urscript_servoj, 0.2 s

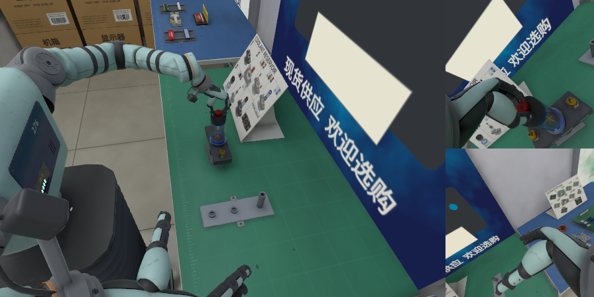R joints -4 93 54 129 -108 90 -89, 362 -303 528, 44 76 -48, 71 -63 -33, 81, tips 13 -10 103, 18 89 104, 3 90 105. L joints 42 63 -34 113 73 -92 78, 508 278 209, 0 1 -100, -100 -3 0, 18, tips 14 -23 104, 20 -53 105, 5 -54 104. Torso joints 313. Base. Camera 352 -412 801, 17 65 -74, 98 -22 3
servoj([-0.0611, 1.6159, 0.9452, 2.2499, -1.8932, 1.5756, -1.5591]) # right
rq_move(0) # right
set_thumb([0.013, -0.010, 0.103]) # right
set_index([0.018, 0.089, 0.104]) # right
set_middle([0.003, 0.090, 0.105]) # right
servoj([0.7246, 1.1009, -0.6006, 1.9645, 1.2734, -1.5993, 1.3651]) # left
rq_move(199) # left
set_thumb([0.014, -0.023, 0.104]) # left
set_index([0.020, -0.053, 0.105]) # left
set_middle([0.005, -0.054, 0.104]) # left
set_torso([0.313])
set_base([0.000, 0.000, 0.0000])

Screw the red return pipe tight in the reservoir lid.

servoj([-0.0611, 1.6181, 0.9431, 2.2490, -1.8933, 1.5738, -1.5576]) # right
servoj([0.6764, 1.1458, -0.5374, 1.8718, 1.4684, -1.3097, 0.6940]) # left
rq_move(244) # left
set_thumb([0.013, -0.036, 0.100]) # left
set_index([0.019, -0.046, 0.103]) # left
set_middle([0.004, -0.048, 0.102]) # left
set_base([0.000, 0.000, 0.0003])
